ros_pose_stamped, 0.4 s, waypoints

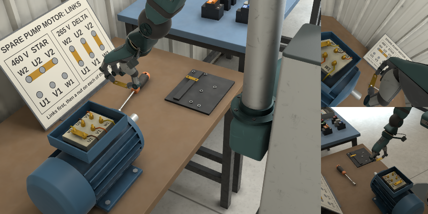R 43 581 230, 0 0 -100, 0 100 0, 26, tips 16 18 107, 17 75 108, 6 45 64. Base. Camera -602 -14 868, 62 46 -64, 55 -84 -6
pose: {position: {x: 0.0428, y: 0.5811, z: 0.2298}, orientation: {x: 0.000, y: -1.000, z: -0.002, w: 0.001}}
gripper: {position: 0.0264}
thumb: {thumb_x: 0.0160, thumb_y: 0.0184, thumb_z: 0.1068}
index: {index_x: 0.0167, index_y: 0.0750, index_z: 0.1077}
middle: {middle_x: 0.0062, middle_y: 0.0446, middle_z: 0.0642}
base: {forward: 0.0000, left: 0.0000, turn_left: 0.000}

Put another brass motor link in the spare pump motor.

pose: {position: {x: 0.0426, y: 0.5810, z: 0.2301}, orientation: {x: -0.008, y: -1.000, z: -0.001, w: 0.003}}
gripper: {position: 0.0110}
thumb: {thumb_x: 0.0160, thumb_y: 0.0213, thumb_z: 0.1056}
index: {index_x: 0.0172, index_y: 0.0710, index_z: 0.1067}
middle: {middle_x: 0.0063, middle_y: 0.0447, middle_z: 0.0641}
base: {forward: -0.1012, left: -0.0001, turn_left: 0.001}
